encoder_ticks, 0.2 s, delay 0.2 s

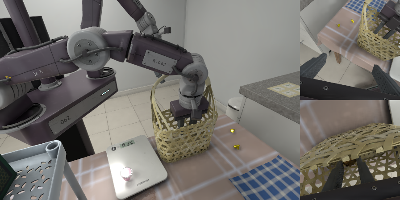R joints -26 67 46 13 65 -108, 515 93 83, -6 20 -98, -79 -61 -8, 32. L joints 34 5 136 62 33 -113, 401 266 218, 53 -22 -82, -43 -90 -4, 110. Torso joints 612. Camera 596 -344 474, -39 77 -51, 90 42 -7
1756,2816,2569,2200,2791,819,32,2433,2110,3601,2755,2419,765,110,612

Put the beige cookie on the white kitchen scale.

1783,2736,2556,2227,2875,784,29,2433,2110,3601,2755,2419,765,110,612
